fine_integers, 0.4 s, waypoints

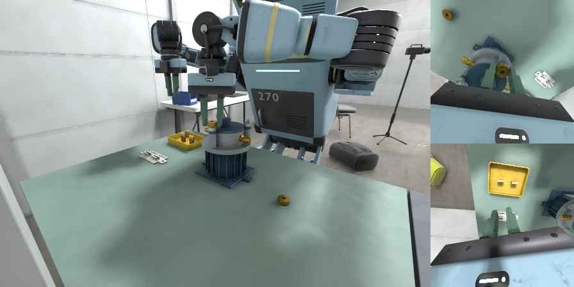R 429 -297 220, -1 0 -100, -30 95 0, 18. L 537 -1 178, 1 0 -100, 47 -88 1, 28. Base. Camera 915 335 311, -71 -61 -36, -65 76 -1
42907,-29734,22029,4761,-30990,-3,1778,53667,-68,17791,30429,7588,96,2806,0,0,0

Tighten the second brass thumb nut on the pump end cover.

42885,-29755,22049,4764,-30990,-2,1779,53669,-70,17810,30635,-6466,180,2211,4,-14,-1
